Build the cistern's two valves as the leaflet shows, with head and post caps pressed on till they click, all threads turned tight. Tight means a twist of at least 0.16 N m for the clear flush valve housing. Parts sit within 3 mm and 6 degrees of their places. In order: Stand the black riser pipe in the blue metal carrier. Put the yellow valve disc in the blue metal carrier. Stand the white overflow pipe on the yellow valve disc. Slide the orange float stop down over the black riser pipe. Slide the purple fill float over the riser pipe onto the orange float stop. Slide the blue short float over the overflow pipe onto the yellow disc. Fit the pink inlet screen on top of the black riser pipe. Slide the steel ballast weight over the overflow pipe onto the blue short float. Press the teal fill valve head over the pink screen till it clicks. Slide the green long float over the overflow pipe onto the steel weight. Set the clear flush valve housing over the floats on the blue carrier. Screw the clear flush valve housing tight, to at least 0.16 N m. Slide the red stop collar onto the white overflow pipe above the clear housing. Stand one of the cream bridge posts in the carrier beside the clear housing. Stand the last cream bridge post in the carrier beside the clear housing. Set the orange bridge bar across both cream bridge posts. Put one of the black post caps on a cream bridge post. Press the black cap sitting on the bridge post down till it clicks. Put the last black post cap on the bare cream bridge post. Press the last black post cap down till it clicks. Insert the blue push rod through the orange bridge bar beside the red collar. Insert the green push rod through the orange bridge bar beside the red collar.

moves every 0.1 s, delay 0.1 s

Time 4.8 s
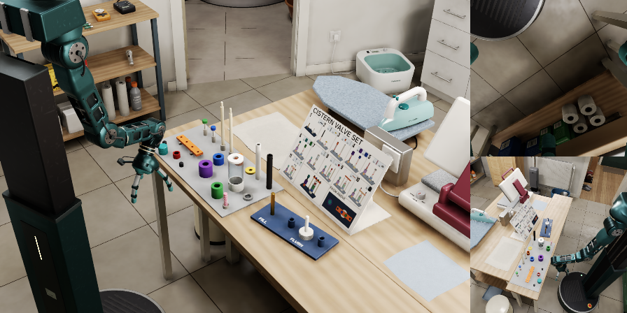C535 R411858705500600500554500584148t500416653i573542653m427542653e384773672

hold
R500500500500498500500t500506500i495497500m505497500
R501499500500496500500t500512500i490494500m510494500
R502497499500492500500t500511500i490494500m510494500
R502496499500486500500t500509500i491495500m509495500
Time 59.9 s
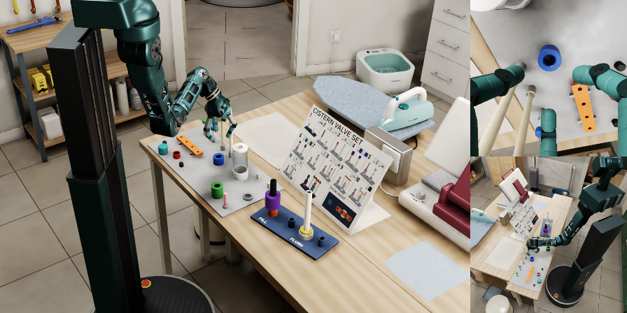C535 R478822740500600499403501523057t500463653i532518652m468518652e437770683

R501534499
R501520499
R500509500
hold
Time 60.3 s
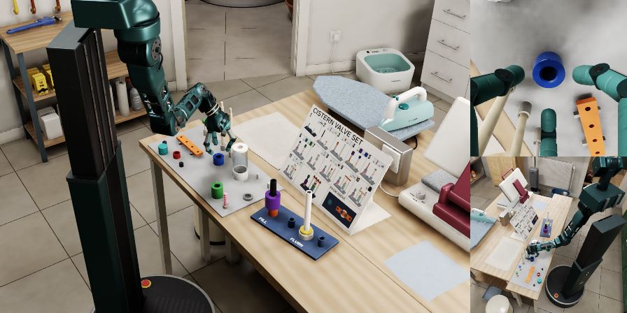C535 R477837741500600500403500523057t500463653i532518652m468518652e437770684

hold
R500500499
hold
hold
R500505500
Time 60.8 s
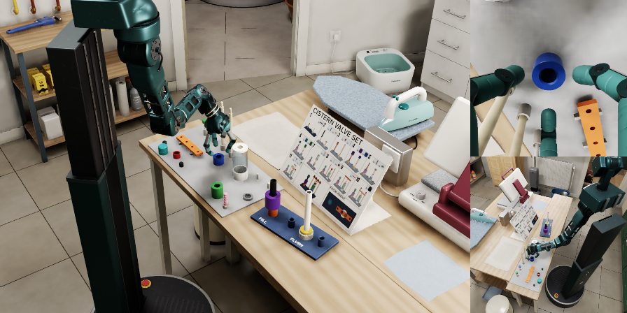C535 R477837741500600500403500523057t500463653i532518652m468518652e437770684

R500510500500500501500t500502500i499499501m501499501
R500516500t500503499i497498499m503498499
R501520500t500507498i493496498m508495498
R501517500t500504500i497498500m504498500
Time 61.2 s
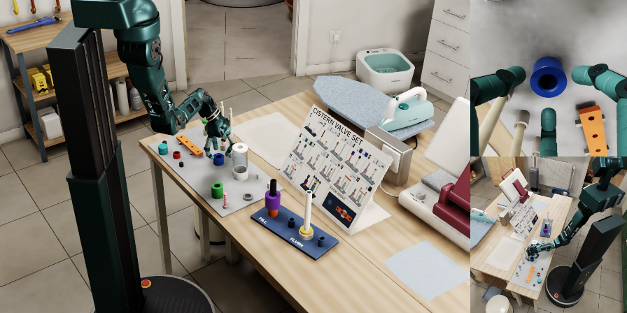C535 R477843741499600500403500523053t500465652i530517652m470517652e437770685

R500511500t500503501i498499501m503498501
R500506500t500502501i498499501m502499501
Rt500504500i497498500m504498500
Rt500505500i496498500m504498500
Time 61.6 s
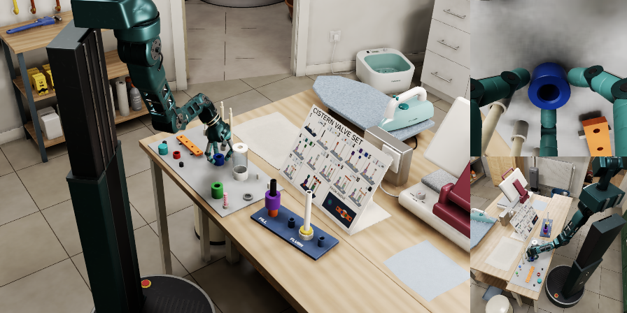C535 R478847741499600500403500523044t500470652i527515652m474515652e438769686

Rt500505500i499500500m501499500
Rt500503499i496498499m505497498
Rt500506497i490494496m510494496
R500499500t500510496i485491494m515492494
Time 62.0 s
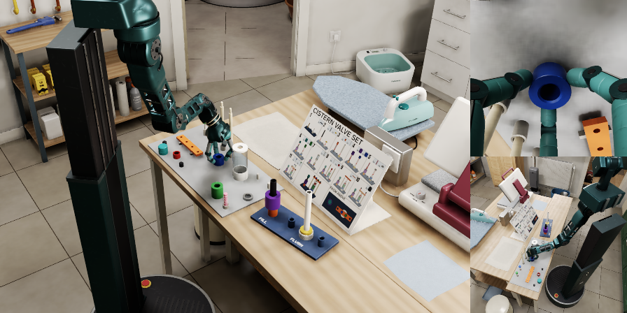C535 R478847741500600500403500523040t500472653i526515652m476514652e438769686

R500493500t500510496i486492494
R500485500m513493494
R500471500
R500457500
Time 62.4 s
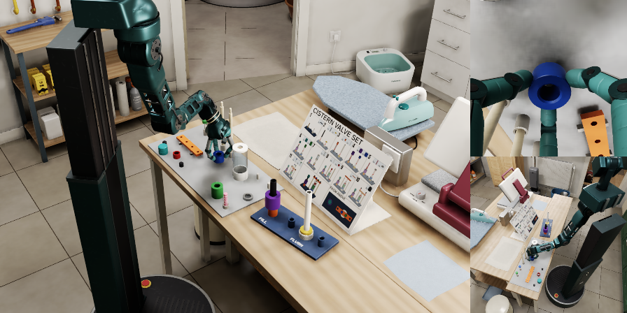C535 R478843741500600500403500523038t500473652i525514652m477513652e437770685

R500446499
R501441497
R510445486500503500500
R521454472500505500500
